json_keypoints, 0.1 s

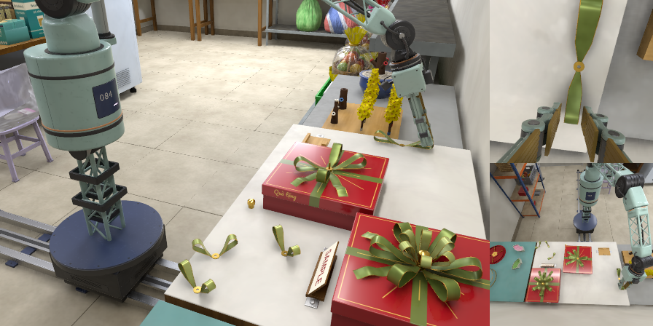R 1221 210 47, 41 -1 -91, 1 100 0, 35. Base. Camera 1130 -1101 600, -33 81 -48, 93 38 -1
{"arm": {"points": [1171.3, 210.8, 156.7, 1220.2, 182.3, 47.3, 1221.0, 237.7, 47.3]}, "base": [0.0, 0.0, 0.000]}

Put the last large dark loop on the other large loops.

{"arm": {"points": [1174.4, 210.3, 148.1, 1224.7, 182.0, 39.3, 1225.4, 237.4, 39.3]}, "base": [0.1, 0.1, 0.000]}
